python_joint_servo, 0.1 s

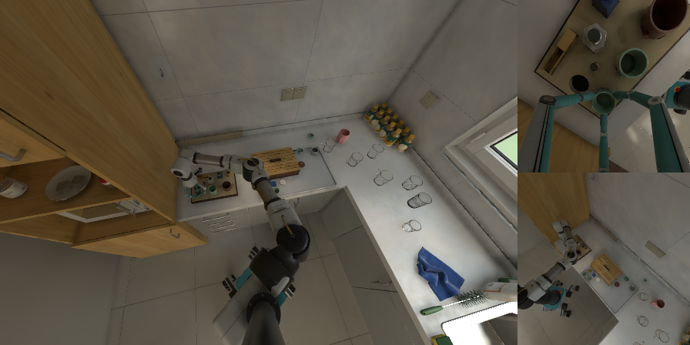R joints 76 27 -76 65 -105 90 61, 647 -113 65, 0 1 -100, -91 42 0, 42, tips 0 -27 199, 23 14 199, -24 14 199. Torso joints 363. Base. Head -46 59. Camera 53 -55 1073, 36 -37 -86, -72 -70 0
arm.servo_j([1.332, 0.471, -1.320, 1.127, -1.839, 1.572, 1.060])
arm.gripper.move(0.042)
arm.move_thumb(0.000, -0.027, 0.199)
arm.move_index(0.023, 0.014, 0.199)
arm.move_middle(-0.024, 0.014, 0.199)
torso.move(0.363)
base.move(0.000, 0.000, 0.000)
head.move(-0.799, 1.026)

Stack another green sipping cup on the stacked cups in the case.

arm.gripper.move(0.043)
arm.move_thumb(0.000, -0.028, 0.199)
arm.move_index(0.024, 0.014, 0.199)
arm.move_middle(-0.025, 0.014, 0.199)
